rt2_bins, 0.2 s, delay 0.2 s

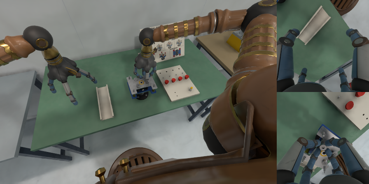R 587 -254 164, 0 0 -100, -98 20 0, 28, tips 0 -24 178, 24 0 178, 0 24 178, -23 0 178. L 593 167 245, 0 0 -100, -100 6 0, 195, tips 0 110 179, 110 0 179, 0 -110 179, -109 0 179. Camera 104 -26 769, 52 -20 -83, -35 -94 0

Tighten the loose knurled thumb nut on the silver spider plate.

0 128 127 133 127 128 150 228 128 128 128 127 128 128 128 127 128 129 128 128 128 128 128 128 128 128 0 128 128 128 128 128 128 128 128 128 128 128 128
